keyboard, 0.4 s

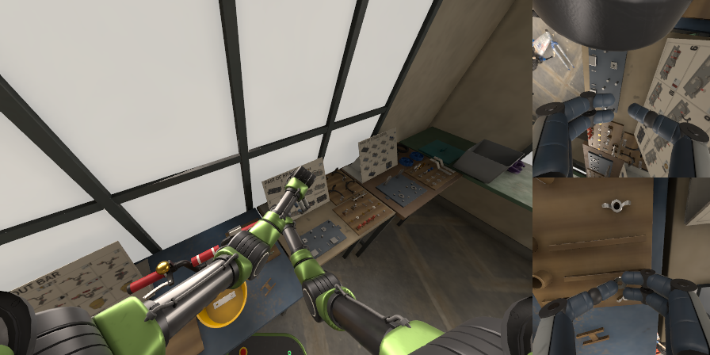R -1 885 419, 0 100 0, 87 0 49, 4, tips 0 -13 130, 12 9 131, -12 9 131. L 161 712 517, 25 96 -15, -53 26 81, 16, tips 0 17 130, 12 -16 131, -12 -16 131. Base. Camera 1703, 0 69 72, 100 0 0

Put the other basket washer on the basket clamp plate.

R> d1 r1 s4 i2 q3 j2 x4 L> a4 f15 w2 k2 e1 j1
